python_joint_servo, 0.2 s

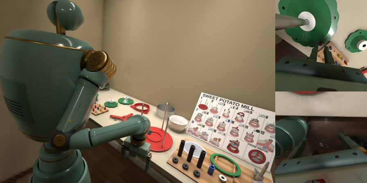R joints -30 -8 62 133 161 133 82, 60 -450 0, 0 0 -100, 0 -100 0, 110. L joints 74 41 -83 112 105 -107 122, 423 164 95, 0 0 -100, 31 -95 0, 21. Torso joints 336. Base. Camera -387 -610 508, 87 37 -32, 42 -90 11
right.servo_j([-0.527, -0.138, 1.078, 2.319, 2.811, 2.315, 1.429])
right.gripper.move(0.110)
left.servo_j([1.292, 0.719, -1.452, 1.956, 1.836, -1.871, 2.136])
left.gripper.move(0.021)
torso.move(0.336)
base.move(0.000, 0.000, 0.000)

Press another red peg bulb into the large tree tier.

left.servo_j([1.324, 0.703, -1.449, 1.978, 1.884, -1.907, 2.050])
